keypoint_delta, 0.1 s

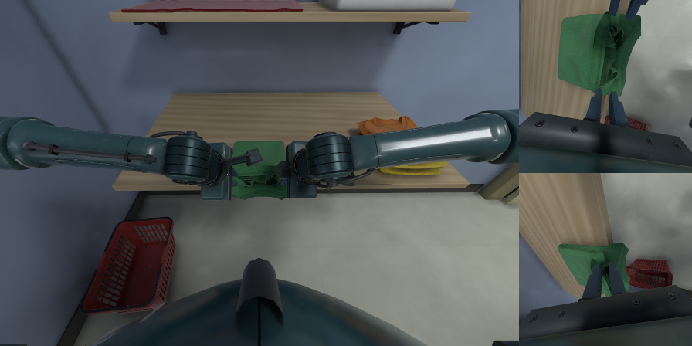R 66 364 348, -17 80 57, 1 58 -81, 14. L -67 364 343, 18 80 57, 0 58 -81, 14. Base. Head 0 45. Camera 1199, 0 71 71, 100 0 0

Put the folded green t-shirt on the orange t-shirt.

R499488522500516479500506484 L502488521500508484500518480
